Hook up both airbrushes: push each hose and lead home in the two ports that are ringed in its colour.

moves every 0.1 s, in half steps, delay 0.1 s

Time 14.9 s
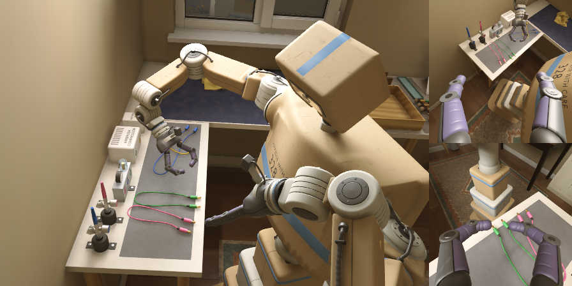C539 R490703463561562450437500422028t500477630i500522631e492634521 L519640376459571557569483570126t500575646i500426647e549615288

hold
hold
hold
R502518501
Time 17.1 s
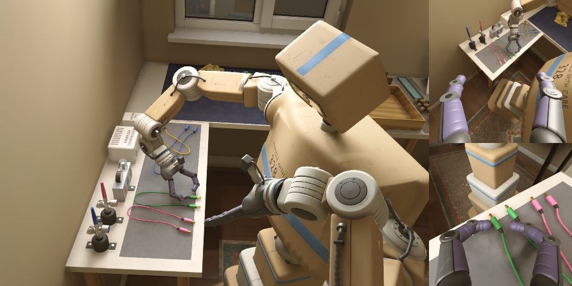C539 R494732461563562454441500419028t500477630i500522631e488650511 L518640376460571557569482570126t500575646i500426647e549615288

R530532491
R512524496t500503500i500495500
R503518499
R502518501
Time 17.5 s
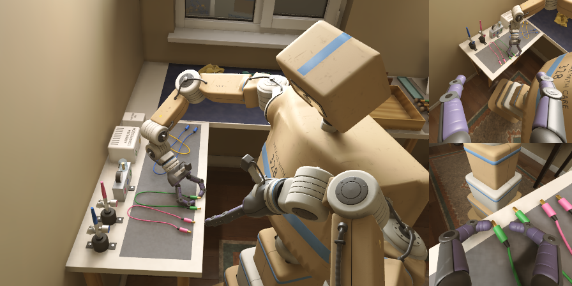C539 R499736459564561453441500419026t500478629i500521630e490654513 L519640376459571557569482570126t500575646i500426647e549615288

Rt500503501i500496501
Ri500496501
hold
Rt500498501i500496501
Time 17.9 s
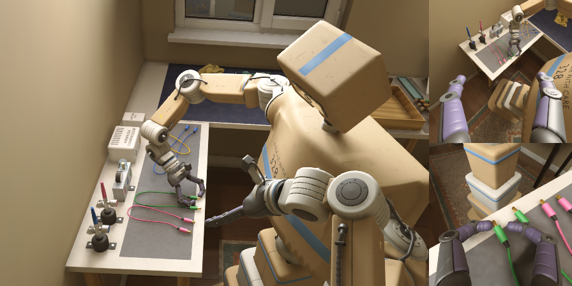C539 R499737459564562453441500419022t500479629i500518629e490654513 L519640375459571557569482570126t500575646i500426647e549615288

Ri500496501
hold
R503518505t500503500i500497499
Rt500512497i500486493
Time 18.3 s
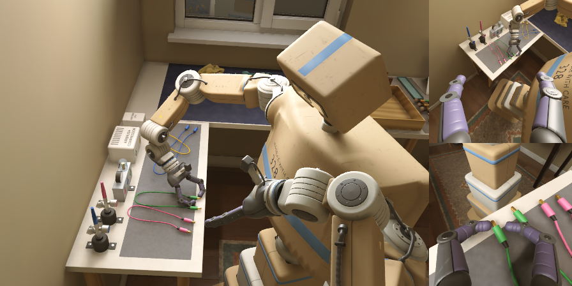C539 R499737458563562453441500420021t500477628i500515629e490654513 L518640375459571557569482570126t500575646i500426647e549615288

Rt500519492i500476484
Rt500519491i500475483
Rt500517493i500480487
Ri500481490
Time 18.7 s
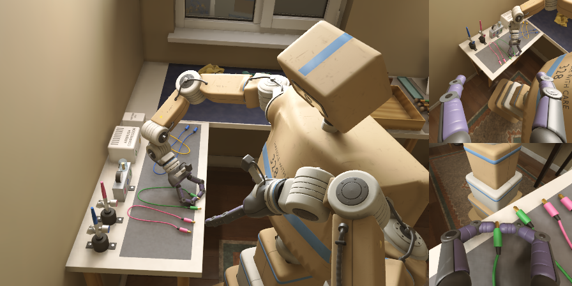C539 R500737459564562454440501420005t500484625i500506623e490654513 L519640376459571557569482570126t500575646i500426647e549615288

Rt500517493
Rt500517492i500480488
R500514500497500501500t500518492i500479485
R500508500497506501500
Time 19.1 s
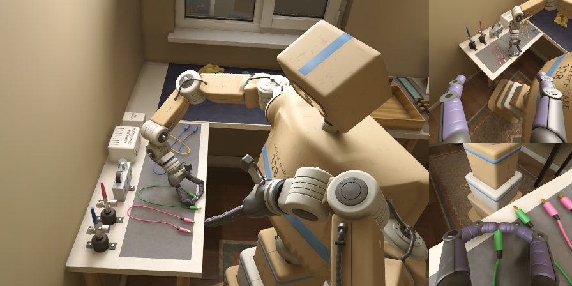C539 R499737459563562454441501420000t500488625i500504626e490654513 L518640376459571557569482570126t500575646i500426647e549615288

R499502502500514500500
R494492504500524500500
R489486509498536499500i500477482
R480482515498546499500e551486574
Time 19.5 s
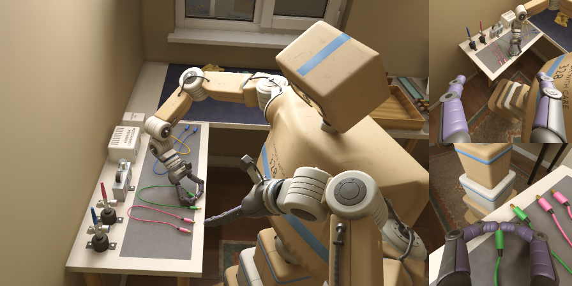C539 R498736460557562446431501428000t500489627i500506628e493654519 L518640376460571557569482570126t500575646i500426647e549615288

R473486518498554499500t500513491i500478482e562486573
R468490519498556499500t500515490i500476480
R463496522500556500500t500513491i500478482
R461498521500556500500t500515490i500476480
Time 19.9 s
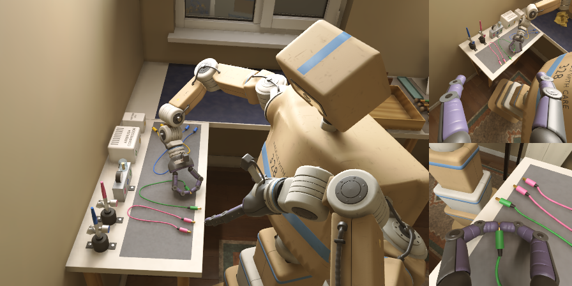C539 R491733463532561428409501460000t500489627i500506628e506653534 L518640376459571557569482570126t500575646i500426647e549615288

R462498519500558500500
R464498520499558502500
R464498520499558502500
R462498519499558502500
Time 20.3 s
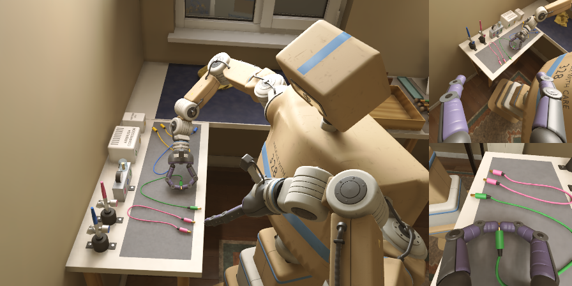C539 R482732467501562421400501499000t500489627i500506628e518651543 L518640376460571557569482570126t500575646i500426647e549615288

R461498517498560499500
R463496515498558499500
R463498517499558502500
R463498517501558503500
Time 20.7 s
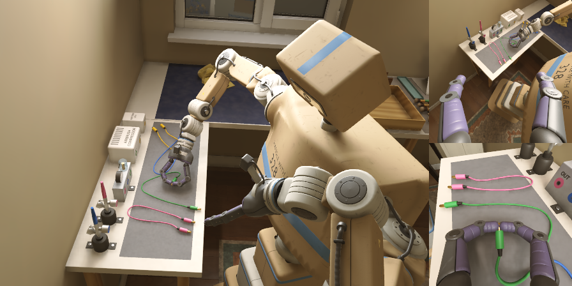C539 R472731471469561427409501541000t500489627i500506628e525648547 L518640376460571557569482570126t500575646i500426647e549615288

R463498515500558500500
R461498515500558500500
R461498515499558502500
R462498513499558502500
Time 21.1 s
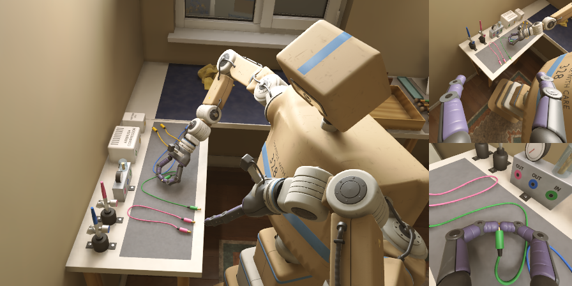C539 R463731476442562447433501574000t500489627i500506628e526649547 L518640376459571557569482570126t500575646i500426647e549615288

R462498513500558500500
R460498512502558501500e467528479
R462500513502556501500
R463498511502550501500
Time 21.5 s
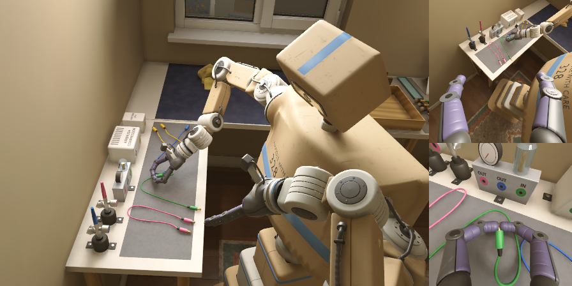C539 R454730479425561475469502595000t500489627i500506628e522655544 L518640376459571557569482570126t500575646i500426647e549615288

R464500507502542501500
R468500500502530501500t500514491i500478481e487538477
R477502501500522500500t500512493i500480484e507544485
R488504504500514500500t500510494i500482486e511530493
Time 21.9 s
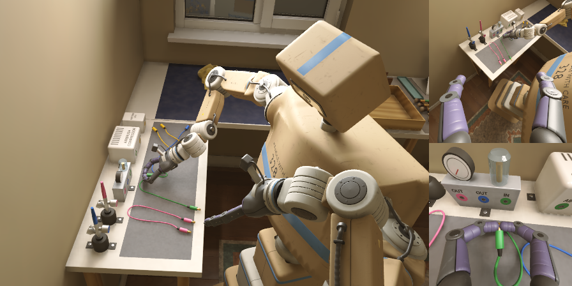C539 R446729481421562496496502600000t500489627i500506628e516662538 L518640376460571557569482570126t500575646i500426647e549615288

R496504501502506501500t500507497i500487491e502514494
R498502499502502501500t500505498i500490493
Rt500505497
R501502498i500489492
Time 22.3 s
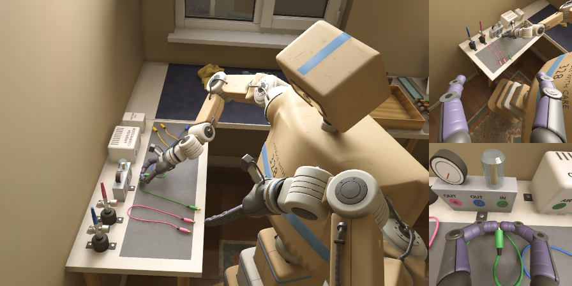C539 R444730482421562500501501600001t500489628i500506629e517667537 L518640376459571557569482570126t500575646i500426647e549615288

hold
Rt500508497i500487492
hold
hold
hold
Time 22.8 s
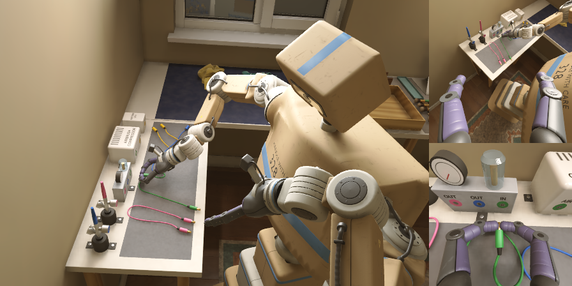C539 R444730482421562500501501600000t500489629i500506629e517667537 L518640376459571557569482570126t500575646i500426647e549615288

hold
R511494499t500505497i500491494
R521486501t500501499i500498499e511496510
R532476500t500498500i500502500e518494514
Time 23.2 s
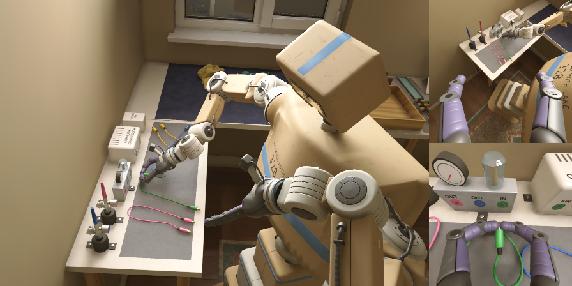C539 R445729482421562500501501600001t500489629i500506630e517666537 L518640376459571557569482570126t500575646i500426647e549615288

R540470499t500496500i500504500
R535470497t500492500i500510500
R526482498t500490501i500514501
R515492501
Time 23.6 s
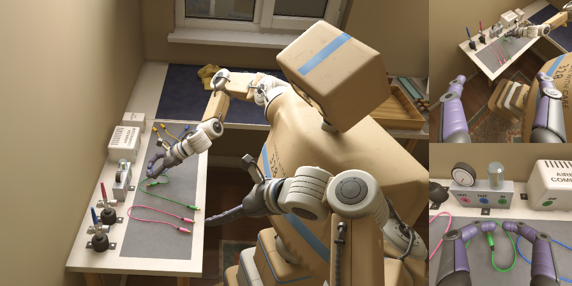C539 R452722482421562500501501600013t500483629i500512630e521665540 L518640376459571557569482570126t500575646i500426647e549615288

hold
hold
hold
hold
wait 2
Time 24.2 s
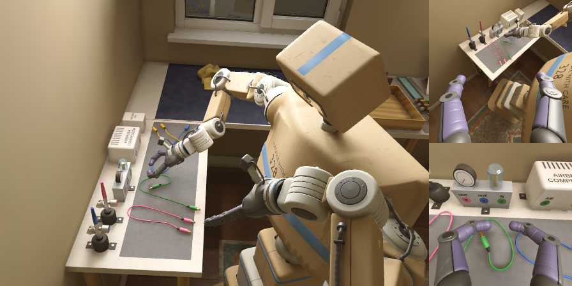C539 R453722482421562500501501600028t500477630i500522631e521665540 L518640376459571557569482570126t500575646i500426647e549615288

hold
R505504497
R506504496
hold
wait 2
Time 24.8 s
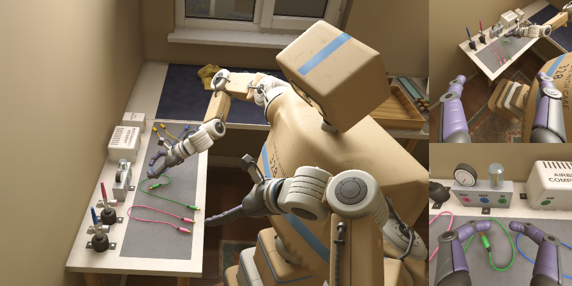C539 R453722482421562500501501600028t500477630i500522631e521665540 L518640376459571557569482570126t500575646i500426647e549615288

R507504498500496500500
R511504497500490500500
R518506496499482502500
R523508493499474502500
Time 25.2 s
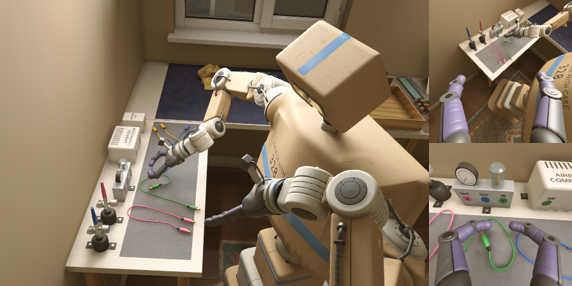C539 R453722481421562498498501600028t500477630i500522631e522664541 L518640376459571557569482570126t500575646i500426647e549615288

R526512492500468500500
R526512492500466500500
R526512492499466502500
R526510492499466502500
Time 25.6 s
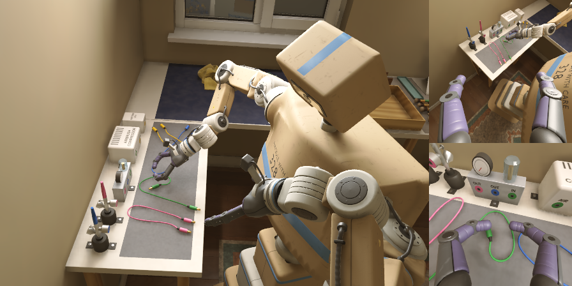C539 R458724480423561481477501597028t500477630i500522631e525657545 L518640376459571557569482570126t500575646i500426647e549615288

R526510492501464503500
R523510493502466501500
R518512491500470500500
R511514493500474500500
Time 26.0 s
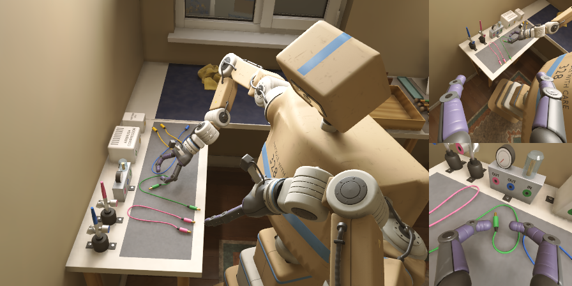C539 R463726478430561463453500588028t500477630i500522631e528652548 L518640376459571557569482570126t500575646i500426647e549615288

R504514493500482500500
R499510496500490500500
hold
R503502499500498500500
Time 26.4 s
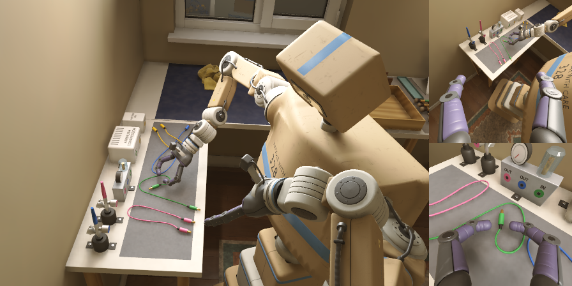C539 R464728476435560453441500581028t500477630i500522631e528651548 L518640376459571557569482570126t500575646i500426647e549615288

hold
hold
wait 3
R498500499
hold
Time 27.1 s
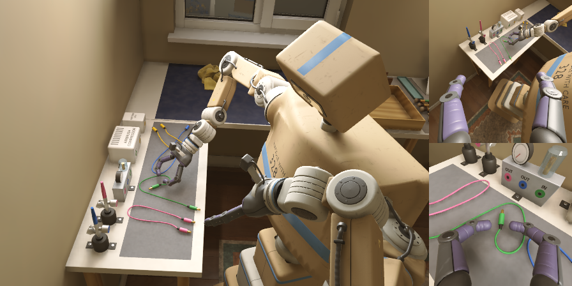C539 R464728476436561453441500581028t500477630i500522631e528651548 L518640376459571557569482570126t500575646i500426647e549615288

hold
hold
R494510494
R487520489
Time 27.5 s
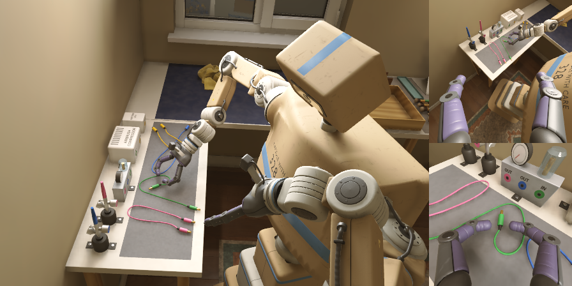C539 R463728476436561453441500581028t500477630i500522631e528651548 L518640376459571557569482570126t500575646i500426647e549615288

R483532488
R485536489
R490530492
R499522497t500506500i500495500
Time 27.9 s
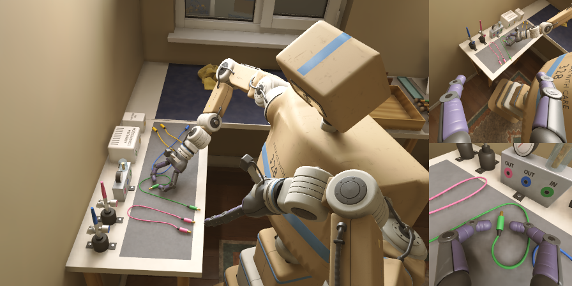C539 R459735473436560453441500580028t500477630i500522631e526657545 L518640376459571557569482570126t500575646i500426647e549615288

R503514499
Rt500506500i500495500
R504508501i500495500
Ri500495500
